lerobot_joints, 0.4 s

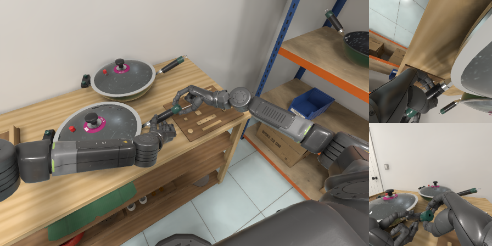R joints 27 53 -37 95 110 -26 -12, 515 -191 155, 14 75 -64, 91 16 38, 23, tips 15 26 124, 24 65 126, 6 64 125, -10 43 56, -22 42 51. L joints 75 8 -112 92 8 -50 -53, 521 -111 105, 97 -25 -2, 13 44 89, 24, tips 15 -27 124, 24 -66 125, 6 -65 126, -10 -43 55, -22 -42 51. Torso joints 385. Base. Head -22 50. Camera 64 -32 633, 60 -24 -77, -38 -93 0
{"right_j1.pos": 26.5, "right_j2.pos": 52.9, "right_j3.pos": -36.8, "right_j4.pos": 95.2, "right_j5.pos": 109.6, "right_j6.pos": -25.6, "right_j7.pos": -12.2, "right_grip.pos": 24, "right_thumb_x.pos": 15.3, "right_thumb_y.pos": 26.1, "right_thumb_z.pos": 124.4, "right_index_x.pos": 24.1, "right_index_y.pos": 64.7, "right_index_z.pos": 125.6, "right_middle_x.pos": 6.1, "right_middle_y.pos": 63.8, "right_middle_z.pos": 125.3, "right_ring_x.pos": -9.9, "right_ring_y.pos": 42.9, "right_ring_z.pos": 56.0, "right_little_x.pos": -21.6, "right_little_y.pos": 41.6, "right_little_z.pos": 51.1, "left_j1.pos": 75.0, "left_j2.pos": 7.6, "left_j3.pos": -112.4, "left_j4.pos": 91.5, "left_j5.pos": 8.2, "left_j6.pos": -50.3, "left_j7.pos": -52.7, "left_grip.pos": 25, "left_thumb_x.pos": 15.0, "left_thumb_y.pos": -26.6, "left_thumb_z.pos": 124.5, "left_index_x.pos": 23.6, "left_index_y.pos": -66.1, "left_index_z.pos": 125.5, "left_middle_x.pos": 5.7, "left_middle_y.pos": -65.2, "left_middle_z.pos": 125.8, "left_ring_x.pos": -10.0, "left_ring_y.pos": -43.1, "left_ring_z.pos": 55.5, "left_little_x.pos": -21.9, "left_little_y.pos": -41.9, "left_little_z.pos": 50.9, "t1.pos": 385.5, "forward.pos": 0.0, "left.pos": 0.0, "turn_left.pos": 0.0, "pan.pos": -22.0, "tilt.pos": 49.9}

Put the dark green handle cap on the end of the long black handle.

{"right_j1.pos": 19.7, "right_j2.pos": 46.1, "right_j3.pos": -27.3, "right_j4.pos": 90.5, "right_j5.pos": 119.8, "right_j6.pos": -30.2, "right_j7.pos": -25.4, "right_grip.pos": 9, "right_thumb_x.pos": 17.6, "right_thumb_y.pos": 43.4, "right_thumb_z.pos": 120.1, "right_index_x.pos": 22.5, "right_index_y.pos": 55.1, "right_index_z.pos": 122.8, "right_middle_x.pos": 6.4, "right_middle_y.pos": 56.3, "right_middle_z.pos": 122.4, "right_ring_x.pos": -10.0, "right_ring_y.pos": 43.1, "right_ring_z.pos": 55.8, "right_little_x.pos": -21.3, "right_little_y.pos": 41.5, "right_little_z.pos": 51.1, "left_j1.pos": 75.0, "left_j2.pos": 7.8, "left_j3.pos": -112.4, "left_j4.pos": 91.6, "left_j5.pos": 8.1, "left_j6.pos": -50.2, "left_j7.pos": -52.7, "left_grip.pos": 10, "left_thumb_x.pos": 16.1, "left_thumb_y.pos": -42.6, "left_thumb_z.pos": 120.5, "left_index_x.pos": 23.4, "left_index_y.pos": -60.5, "left_index_z.pos": 124.0, "left_middle_x.pos": 5.4, "left_middle_y.pos": -55.3, "left_middle_z.pos": 122.3, "left_ring_x.pos": -10.3, "left_ring_y.pos": -42.6, "left_ring_z.pos": 55.6, "left_little_x.pos": -21.5, "left_little_y.pos": -41.9, "left_little_z.pos": 50.9, "t1.pos": 385.4, "forward.pos": 0.0, "left.pos": 0.1, "turn_left.pos": 0.0, "pan.pos": -22.1, "tilt.pos": 49.9}
